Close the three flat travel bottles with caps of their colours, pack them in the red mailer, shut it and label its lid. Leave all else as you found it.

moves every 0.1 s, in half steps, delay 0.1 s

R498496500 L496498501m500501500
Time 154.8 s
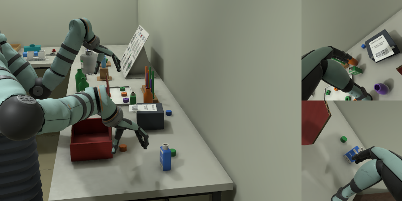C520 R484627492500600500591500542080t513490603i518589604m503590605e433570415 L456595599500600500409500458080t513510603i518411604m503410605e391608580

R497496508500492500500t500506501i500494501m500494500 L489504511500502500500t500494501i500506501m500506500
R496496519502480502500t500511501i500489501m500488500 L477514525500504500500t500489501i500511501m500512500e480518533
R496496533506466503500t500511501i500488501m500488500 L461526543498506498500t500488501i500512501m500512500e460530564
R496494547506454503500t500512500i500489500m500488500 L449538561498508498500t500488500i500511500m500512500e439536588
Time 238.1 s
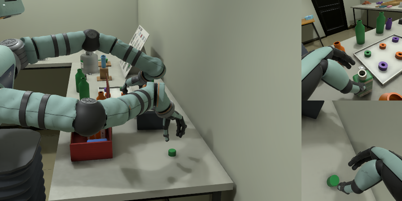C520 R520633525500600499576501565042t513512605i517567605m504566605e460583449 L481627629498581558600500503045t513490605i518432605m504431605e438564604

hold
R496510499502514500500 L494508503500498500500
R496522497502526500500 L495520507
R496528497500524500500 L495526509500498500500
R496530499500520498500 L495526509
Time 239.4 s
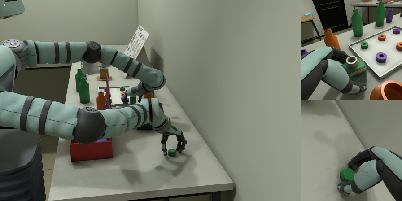C520 R520647525500600500587500549042t513512605i517567605m504566605e459590451 L480640634497581558600501504045t513490605i518432605m504431605e439576604

Rt500506500i500495500m500495500 Lt500495500i500505500m500505500
Rt500506500 L498496498t500495500i500505500
Rt500505500i500495500m500495500 Lt500495500i500505500m500505500
Rt500505500i500495500m500495500 Lt500495500i500505500m500505500
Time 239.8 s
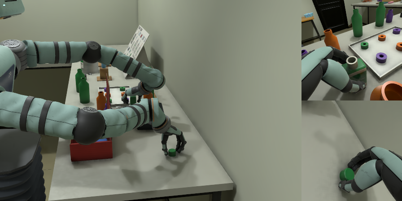C520 R520647525500600500587500550032t513517605i517562605m504562605e459590451 L480640634497581558600500504037t513486605i518436606m504436605e439576604

R498496498t500505500i500495500m500495500 Lt500496500i500506500m500505500
Rt500505500i500495500m500495500 Lt500495500i500506500m500505500
Rt500505500i500495500m500495500 Lt500495500i500506500m500505500
Rt500501500i500499500m499500500 Lt500498500i500504500m500505500
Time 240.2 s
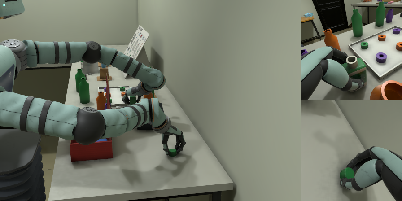C520 R520647525500600500587500550022t513521605i517557606m504557605e459590451 L480640634497581558600500504026t513481605i518442606m504442605e439576604

Rt500505498i500498499m500499499 Lt500498499i500502499m499500500
Rt501510497i500496498m500498499 Lt500493498i500504498m500500499
Rt501512497i500493498m500496499 Lt501488497i499506498m500501499
Lt501487497i499508498m500503499
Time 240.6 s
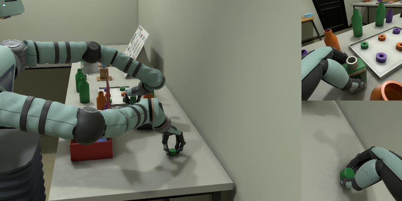C520 R520647525500600500587500550021t513523604i518556605m503557605e459590451 L480640634497581558600500504024t512480604i518444605m503442605e439576604

Rt500508498i500494499
Lt501489498m500504499
hold
hold
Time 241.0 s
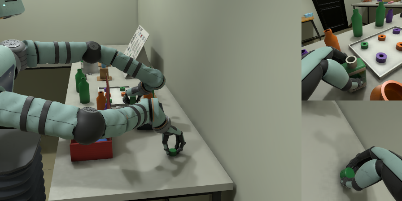C520 R520647525500600500587500550020t513523604i518556605m503556605e459590451 L480640634497581558600500504023t512480604i517444605m503443605e439576604

hold
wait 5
L496494499
L494494499
L494494497
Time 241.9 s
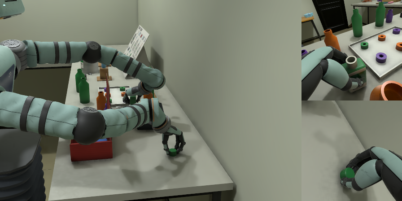C520 R520647525500600500587500550020t513523604i518556605m503556605e459590451 L480640634497581558600500504023t512480605i517444605m503443605e439576604

hold
hold
hold
R498476498 L496472497
R498456498 L491448493502504500500
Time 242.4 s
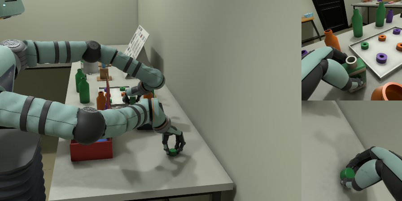C520 R520646525500600500587500550020t513523604i518556605m503556605e459589451 L480638633497581558600501504023t512480605i517444605m503443605e438574605

R498460496 L477430475502516498500
R498476496 L460422455500530500500
L448416440498538500500
L445416434500542500500
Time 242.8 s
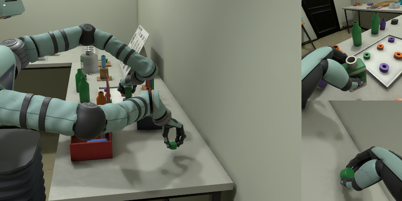C520 R520640525500600500587500550020t513523604i518556605m503556605e460587450 L473622625510581557599499483023t512480605i517444605m503443605e430554614

L445420436500542502500
L450426444500538502500
L462442456500528502500
L476462469500520502500
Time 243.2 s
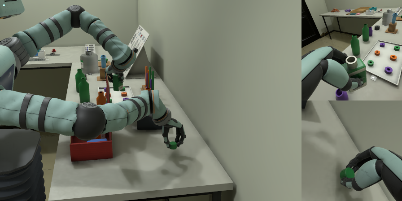C520 R520640525500600500587500550020t513523604i518556605m503556605e460587450 L463607613527581552590499456023t512480605i517444605m503443605e421539617

L488480483
hold
hold
hold
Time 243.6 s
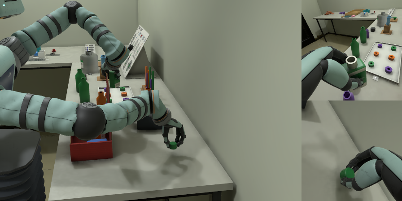C520 R520640525500600500587500550020t513523604i518556605m503556605e460587450 L462605611528581551588500452023t512480605i517444605m503443605e421538616

hold
hold
R496496499
R496496497 L500496498
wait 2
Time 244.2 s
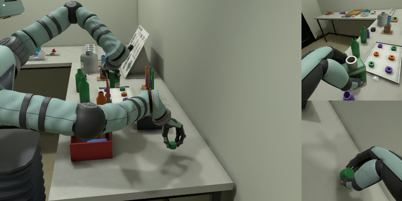C520 R520640524500600500587500550020t513523604i518556605m503556605e460587450 L462605611528581551588500452023t512480605i517444605m503443605e421537616

hold
R498490500 L498492498
R498478500e493494507 L496480499e499484492
R496464499502500498500e485486510 L496466499e496466488
R494452497e478476515 L496454499e494456487
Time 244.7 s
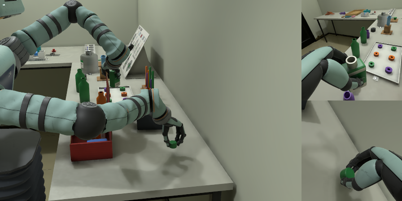C520 R520638525500600500587500550020t513523604i518556605m503556605e459586450 L462603611528581551588500452023t512480605i517444605m503443605e420536616

R496446497e478472519 L494448499500500498500e494454487
R496446499e480470521 L496444499e492454487
R498454498e480470521 L500452498e496460488
R500456500e481466523 L500456498t500489497e498462488
